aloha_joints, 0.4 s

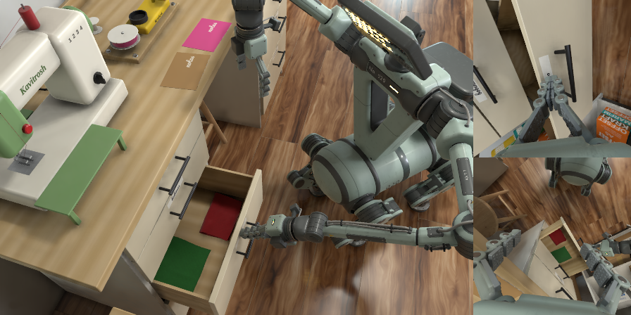R joints 134 30 -99 85 -53 107 -123, 495 -115 850, 0 0 -100, 0 100 0, 116. L joints 101 55 -118 103 90 -18 93, 665 139 534, 56 -56 -62, -44 43 -79, 0. Torso joints 13. Camera 843 605 1577, -21 -56 -80, -89 45 -8
[1.759, 0.955, -2.066, 1.791, 1.563, -0.310, 1.625, 0.00, 2.340, 0.531, -1.731, 1.477, -0.927, 1.863, -2.151, 1.00, 0.013]

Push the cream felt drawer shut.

[1.695, 0.674, -2.001, 1.512, 1.666, -0.316, 1.606, 0.00, 2.341, 0.529, -1.731, 1.473, -0.926, 1.866, -2.153, 1.00, 0.012]
